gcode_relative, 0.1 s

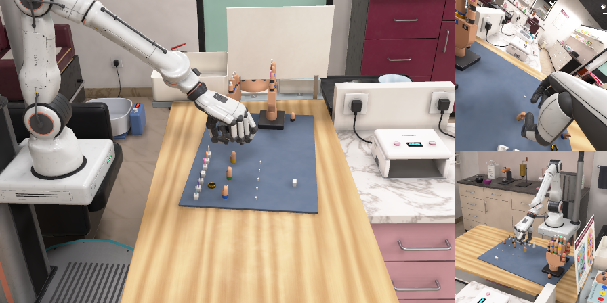R 615 23 71, 11 0 -99, 98 -18 11, 15, tips 24 41 155, 25 92 157, 9 62 106, -14 57 94, -30 55 84. Base. Camera 714 -1308 823, -8 86 -50, 100 8 -2

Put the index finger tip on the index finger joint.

G91 G1 X-0.2 Y-0.6 Z-1.0 A0.0 B0.0 C0.0 S14.8
